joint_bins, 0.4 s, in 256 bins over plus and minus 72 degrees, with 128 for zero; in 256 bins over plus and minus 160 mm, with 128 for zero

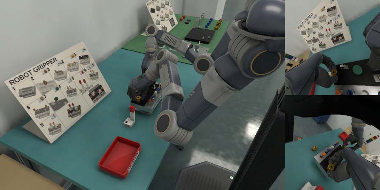R joints -20 37 29 69 19 -115 -104, 474 -83 100, 0 0 -100, -32 95 0, 17, tips 16 32 124, 25 64 126, 6 63 125, -10 40 59, -21 40 54. L joints 28 37 -82 98 0 -95 79, 473 79 100, 0 0 -100, -92 -39 0, 17, tips 15 -30 124, 24 -62 125, 7 -62 126, -10 -43 56, -22 -42 51. Torso joints 674. Base. Camera 125 748 701, 35 -71 -62, -90 -44 1

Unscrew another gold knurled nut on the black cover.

149 129 89 120 151 128 127 5 128 125 129 129 131 129 128 129 129 128 129 127 128 129 126 117 128 136 122 126 116 143 5 128 127 128 128 128 129 127 128 128 128 128 128 128 128 128 128 128 128 128
